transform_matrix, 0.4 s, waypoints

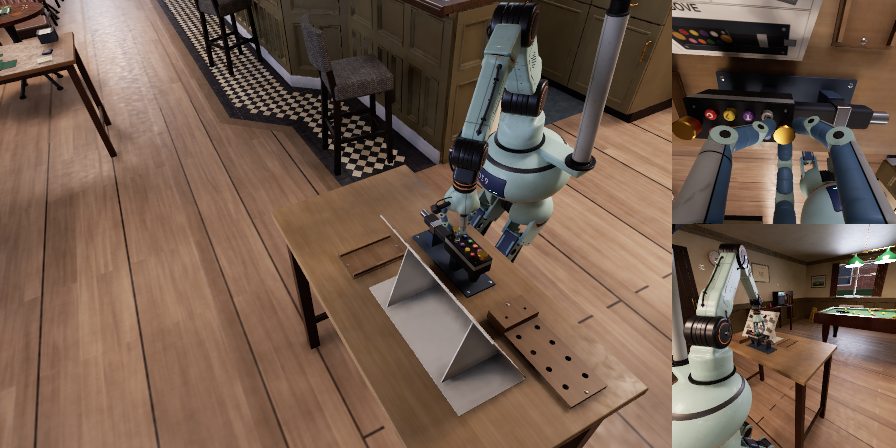R 423 243 133, 1 0 -100, -49 -87 0, 20, tips 0 -18 146, 16 9 147, -14 9 146. Base. Camera 1092 913 1003, -30 -68 -67, -88 47 -8
matrix: 0.872 -0.490 0.006 0.423 -0.490 -0.872 -0.003 0.243 0.007 0.000 -1.000 0.133; gripper: 0.020; thumb: 0.000 -0.018 0.146; index: 0.016 0.009 0.147; middle: -0.014 0.009 0.146
base: 0.000 0.000 0.000

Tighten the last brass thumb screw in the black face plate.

matrix: 0.873 -0.488 0.005 0.423 -0.488 -0.873 -0.003 0.243 0.006 0.000 -1.000 0.134; gripper: 0.018; thumb: 0.000 -0.019 0.146; index: 0.017 0.009 0.147; middle: -0.014 0.010 0.146
